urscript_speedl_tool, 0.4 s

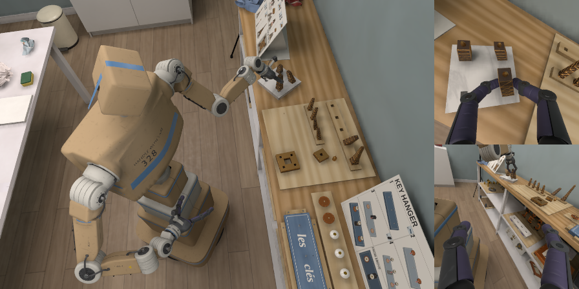R -207 1256 456, 49 33 81, 87 -19 -45, 126, tips 0 -74 146, 0 74 147. L 209 1289 1136, 61 77 19, 54 -23 -81, 17, tips 0 16 145, 0 -17 146. Base. Camera 1381, -8 86 51, 100 9 0

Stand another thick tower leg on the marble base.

speedl(in_tool([0.000, 0.000, 0.000, 0.00, 0.00, 0.00]), a=5) # right
rq_move(0) # right
set_thumb([0.000, 0.000, 0.000]) # right
set_index([0.000, 0.000, 0.000]) # right
speedl(in_tool([-0.001, -0.004, 0.005, 0.00, 0.00, 0.00]), a=5) # left
rq_move(250) # left
set_thumb([0.000, 0.000, 0.000]) # left
set_index([0.000, 0.000, 0.000]) # left
set_base([0.000, 0.000, 0.000])
